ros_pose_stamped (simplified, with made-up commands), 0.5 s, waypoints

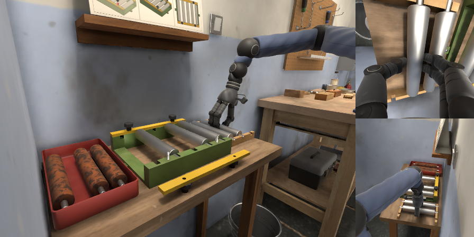R 654 -308 34, 14 27 -95, 31 90 31, 33, tips 0 -28 176, 15 28 177, -15 27 177. Base. Camera 391 475 298, 51 -82 -27, -84 -53 2
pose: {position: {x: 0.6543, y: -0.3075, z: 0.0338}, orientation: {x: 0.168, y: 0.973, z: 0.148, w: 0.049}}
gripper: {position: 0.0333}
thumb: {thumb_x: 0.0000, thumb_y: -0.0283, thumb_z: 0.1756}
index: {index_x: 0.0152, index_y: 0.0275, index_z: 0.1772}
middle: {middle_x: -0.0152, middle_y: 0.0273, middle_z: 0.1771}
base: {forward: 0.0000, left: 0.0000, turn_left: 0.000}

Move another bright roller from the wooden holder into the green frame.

pose: {position: {x: 0.6544, y: -0.2988, z: 0.0765}, orientation: {x: 0.166, y: 0.974, z: 0.146, w: 0.047}}
gripper: {position: 0.0186}
thumb: {thumb_x: 0.0000, thumb_y: -0.0015, thumb_z: 0.1647}
index: {index_x: 0.0152, index_y: 0.0055, index_z: 0.1702}
middle: {middle_x: -0.0152, middle_y: 0.0063, middle_z: 0.1702}
